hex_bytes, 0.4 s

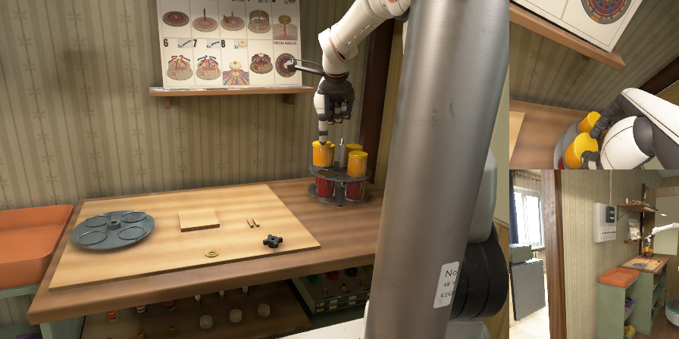R 208 235 1011, -1 100 0, 23 0 97, 14, tips 20 43 177, 21 92 178, 10 64 89, -14 61 79, -31 60 72. Base. Camera 443, 0 32 95, 100 -1 0

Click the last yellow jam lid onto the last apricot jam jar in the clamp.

70785C7D98077EC826FFF800800800800800800800800800800800800800800800800800800
